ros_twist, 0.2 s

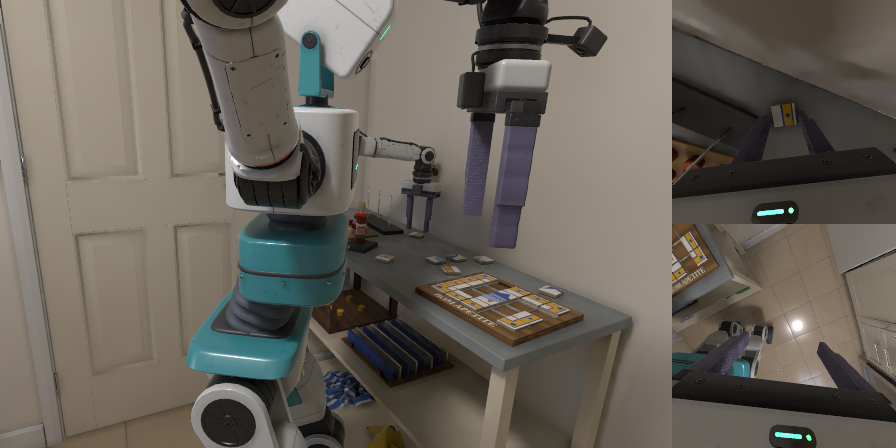R 312 -311 318, 0 0 -100, 0 -100 0, 128. L 355 696 36, 0 0 -100, 89 -46 0, 54. Base. Camera 177 -799 433, -8 96 -26, 100 9 4

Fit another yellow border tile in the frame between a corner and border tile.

right_twist: {linear: {x: 0.000, y: 0.000, z: 0.000}, angular: {x: 0.00, y: 0.00, z: 0.00}}
right_gripper: {position: 0.128}
left_twist: {linear: {x: 0.004, y: 0.005, z: -0.055}, angular: {x: 0.00, y: 0.00, z: 0.00}}
left_gripper: {position: 0.054}
cmd_vel: {linear: {x: 0.000, y: 0.000}, angular: {z: 0.00}}
